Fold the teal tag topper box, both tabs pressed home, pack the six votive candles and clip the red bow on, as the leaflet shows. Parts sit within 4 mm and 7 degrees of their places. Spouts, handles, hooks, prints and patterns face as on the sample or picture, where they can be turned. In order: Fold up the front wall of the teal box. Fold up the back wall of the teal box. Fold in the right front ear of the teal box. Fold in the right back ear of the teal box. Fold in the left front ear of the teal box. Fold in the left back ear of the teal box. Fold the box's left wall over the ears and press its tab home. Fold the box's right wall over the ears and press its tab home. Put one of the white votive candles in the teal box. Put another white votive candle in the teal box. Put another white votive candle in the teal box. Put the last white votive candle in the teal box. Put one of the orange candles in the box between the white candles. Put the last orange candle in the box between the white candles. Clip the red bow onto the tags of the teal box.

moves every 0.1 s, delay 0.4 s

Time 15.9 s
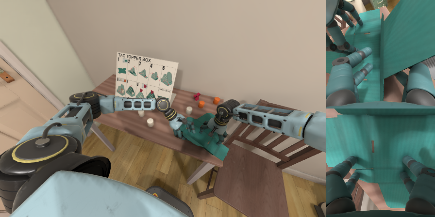C548 R565640322500600500426499567085t519448631i519549631m481549631r481448631e593547261 L532632319564569466435525428032t519524631i519476631m481476631r481524631e425578319 E527548

Rm500498500r500505501
Ri500499500m500499500r500504501
L501501500
hold
Rm500500501r500503500
Ri500500501
L501502499501500499500t500495500i500505500m500506500r500496500
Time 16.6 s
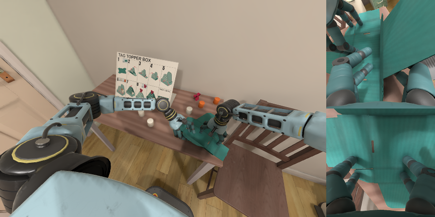C548 R565640322500600500426500567085t519447631i519549631m481548631r481448631e593547261 L532632319564569465435525428032t519524631i519476631m481476631r481524631e425577319 E527548

L502505498502500497500
Rm500501500 L502508497504501495500t500495500i500505500r500496500
L503510497505501493500t500495500i500505500m500506500r500496500
Rr500503501 L503509498505501494500t500495500i500505500m500506500r500496500
L502506499t500495500i500505500m500506500r500496500
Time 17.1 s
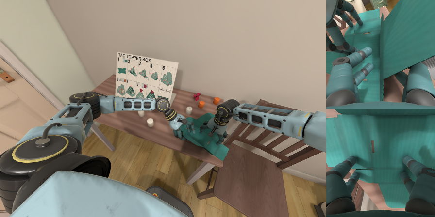C548 R565640322500600500426500567085t519448631i519549631m481549631r481448631e593547261 L532632319565568466435525428028t519521631i519478631m481479631r481522631e425578319 E527548

L501503499502500498500t500495500i500505500m500506500r500496500
Rm500500501 Lt500495500i500505500m500506500r500496500
Ri500499500m500499500r500504500 Lt500495500i500505500m500506500r500496500
Lt500495500i500505500m500506500r500496500
Ri500498500m500498500r500505500 Lt500495500i500505500r500496501
